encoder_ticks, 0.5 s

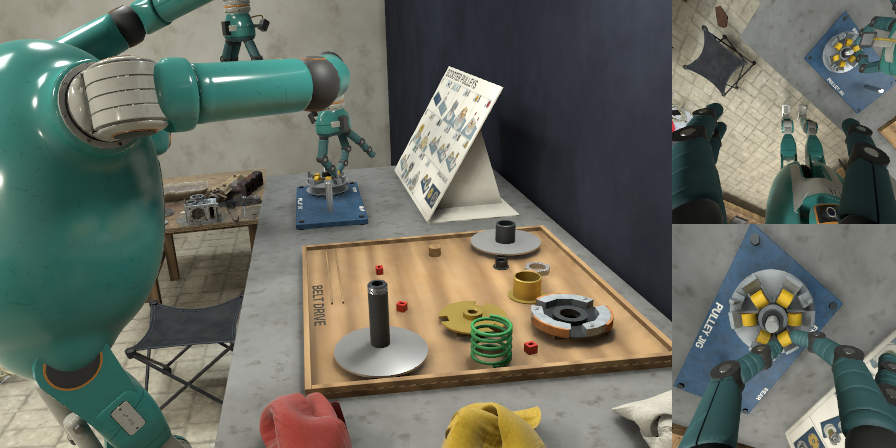R joints 95 28 -70 59 -96 86 -130, 590 -39 71, 6 3 -100, 100 0 6, 52, tips 0 -10 145, 12 15 146, -12 103 128. L joints 106 55 -61 87 -77 108 -30, 488 148 284, 0 0 -100, 0 -100 0, 126, tips 0 75 145, 12 -74 147, -12 -74 147. Torso joints 469. Base. Camera -317 -1100 441, 60 72 -34, 75 -66 -7
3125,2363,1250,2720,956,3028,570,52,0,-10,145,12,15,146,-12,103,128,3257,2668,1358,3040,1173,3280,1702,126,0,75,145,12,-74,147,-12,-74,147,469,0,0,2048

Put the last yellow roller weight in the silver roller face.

3120,2364,1247,2725,951,3022,579,36,0,-6,144,12,11,145,-12,103,128,3257,2668,1358,3039,1173,3280,1702,126,0,75,145,12,-74,147,-12,-74,147,469,0,0,2048
